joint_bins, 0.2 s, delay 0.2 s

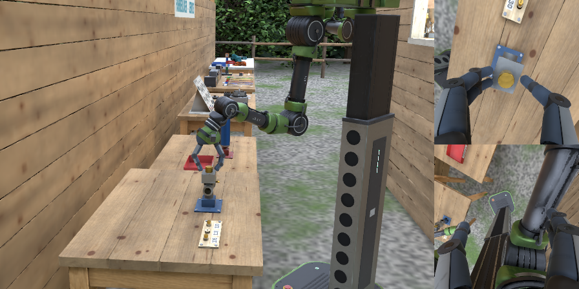R joints 32 88 137 -45 114 45, 248 -233 1581, 4 2 -100, -26 -97 -3, 126, tips 0 -75 146, 12 74 147, -12 74 147. L joints 76 1 112 6 -71 154, 180 666 1011, -15 12 -98, 59 81 1, 46, tips 0 32 145, 12 -31 147, -12 -31 146. Torso joints 768. Base. Camera -970 1802 1544, 67 -69 -27, -71 -70 1

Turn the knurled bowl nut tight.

128 128 128 128 128 128 255 128 128 128 128 128 128 128 128 128 128 128 128 128 128 128 68 128 126 128 128 130 128 128 129 128 128 128 128 128
